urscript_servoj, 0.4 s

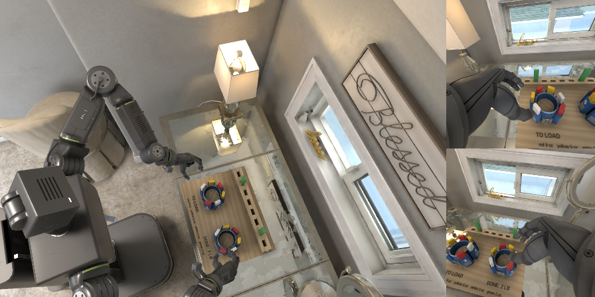R joints 122 91 -114 134 -105 50 -103, 450 -255 1051, 15 56 -82, 97 -25 1, 30, tips 13 18 105, 20 61 106, 5 61 105, -8 34 56, -18 33 50. L joints 122 44 -132 135 -145 50 -35, 476 81 983, 17 -55 -82, -96 -29 0, 50, tips 13 -8 105, 20 -71 106, 5 -71 105, -8 -33 56, -18 -33 50. Torso joints 693. Base. Camera 364 -286 2045, 22 36 -91, 91 -41 6
servoj([2.1319, 1.5801, -1.9917, 2.3375, -1.8366, 0.8755, -1.8058]) # right
rq_move(159) # right
set_thumb([0.013, 0.018, 0.105]) # right
set_index([0.020, 0.061, 0.106]) # right
set_middle([0.005, 0.061, 0.105]) # right
set_ring([-0.008, 0.034, 0.056]) # right
set_little([-0.018, 0.033, 0.050]) # right
servoj([2.1267, 0.7685, -2.3117, 2.3495, -2.5357, 0.8793, -0.6032]) # left
rq_move(96) # left
set_thumb([0.013, -0.008, 0.105]) # left
set_index([0.020, -0.071, 0.106]) # left
set_middle([0.005, -0.071, 0.105]) # left
set_ring([-0.008, -0.033, 0.056]) # left
set_little([-0.018, -0.033, 0.050]) # left
set_torso([0.693])
set_base([0.000, 0.000, 0.0000])

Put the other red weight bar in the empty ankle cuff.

halt
